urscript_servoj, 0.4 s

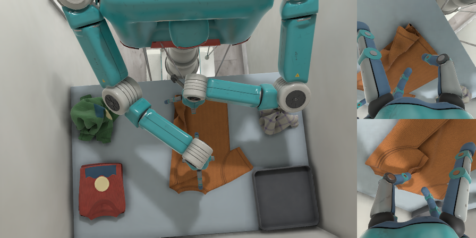R joints 52 -4 -39 63 30 -93 -39, 484 34 881, 10 8 -99, -2 100 8, 34, tips 0 -24 123, 93 0 111, 0 24 123, -95 0 110. L joints 54 18 -77 112 55 -96 102, 264 22 873, 0 0 -100, -100 -2 0, 33, tips 0 23 123, 96 0 109, 0 -23 123, -96 0 109. Torso joints 531. Base. Camera 469 -39 1932, -13 1 -99, 4 100 0
servoj([0.9047, -0.0736, -0.6827, 1.0994, 0.5170, -1.6291, -0.6802]) # right
rq_move(185) # right
set_thumb([0.000, -0.024, 0.123]) # right
set_index([0.093, 0.000, 0.111]) # right
set_middle([0.000, 0.024, 0.123]) # right
set_ring([-0.095, 0.000, 0.110]) # right
servoj([0.9346, 0.3093, -1.3509, 1.9609, 0.9553, -1.6743, 1.7752]) # left
rq_move(187) # left
set_thumb([0.000, 0.023, 0.123]) # left
set_index([0.096, 0.000, 0.109]) # left
set_middle([0.000, -0.023, 0.123]) # left
set_ring([-0.096, 0.000, 0.109]) # left
set_torso([0.531])
set_base([0.000, 0.000, 0.0000])

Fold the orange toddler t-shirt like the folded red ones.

servoj([0.8993, -0.0651, -0.6822, 1.1106, 0.5219, -1.6447, -0.6828]) # right
set_thumb([0.000, -0.023, 0.124]) # right
set_index([0.097, 0.000, 0.108]) # right
set_ring([-0.096, 0.000, 0.109]) # right
servoj([0.9514, 0.2986, -1.3666, 1.9464, 0.9647, -1.6577, 1.7001]) # left
set_thumb([0.000, 0.024, 0.123]) # left
set_middle([0.000, -0.024, 0.123]) # left
